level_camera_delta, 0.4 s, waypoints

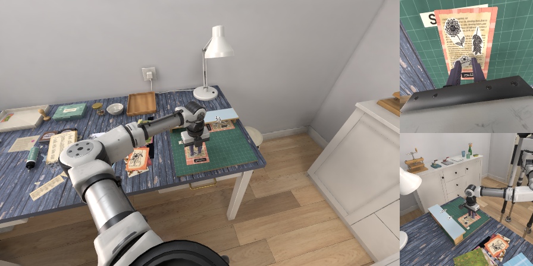R -19 602 500, 0 100 0, 94 0 35, 25. Camera 1379, 0 70 72, 100 0 0

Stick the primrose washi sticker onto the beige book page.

R494508499501500499508
